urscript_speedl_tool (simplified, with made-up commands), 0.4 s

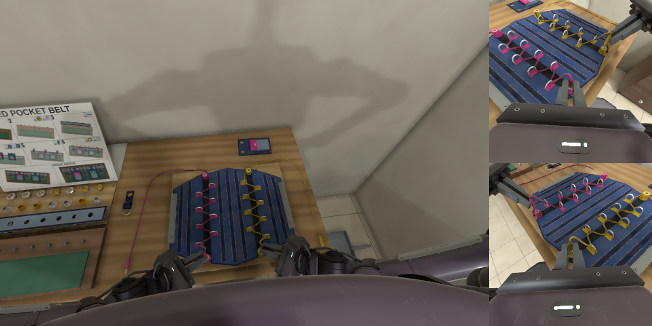R 63 688 162, -70 61 37, 47 0 88, 8. L -127 687 138, 59 62 53, 67 0 -75, 8. Base. Camera 1592, 0 82 57, 100 0 0

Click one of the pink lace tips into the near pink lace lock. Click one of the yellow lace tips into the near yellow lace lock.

right: speedl(in_tool([-0.031, -0.001, 0.014, 0.00, -0.03, 0.00]), a=5)
right: rq_move(254)
left: speedl(in_tool([-0.029, 0.002, 0.017, 0.00, -0.06, -0.01]), a=5)
left: rq_move(254)
set_base([0.000, 0.000, 0.000])
